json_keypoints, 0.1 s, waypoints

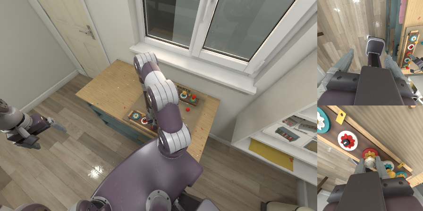R 284 -270 90, 0 0 -100, -40 -91 0, 34. L 415 176 412, 0 0 -100, 0 -100 0, 94. Base. Head -43 57. Camera -6 -49 903, 40 -37 -84, -68 -73 0
{"right": {"points": [284.2, -269.4, 210.0, 295.2, -245.2, 89.9, 273.5, -294.3, 90.0]}, "left": {"points": [415.4, 176.3, 532.4, 415.1, 119.4, 412.4, 415.2, 233.4, 412.5]}, "base": [0.0, 0.0, 0.000], "head": [-0.745, 1.001]}

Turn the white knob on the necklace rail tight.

{"right": {"points": [284.0, -268.5, 209.6, 307.0, -263.1, 89.6, 260.5, -274.3, 89.7]}, "left": {"points": [415.1, 177.4, 532.3, 415.0, 120.4, 412.3, 415.0, 234.4, 412.3]}, "base": [0.2, -0.2, 0.000], "head": [-0.738, 0.999]}
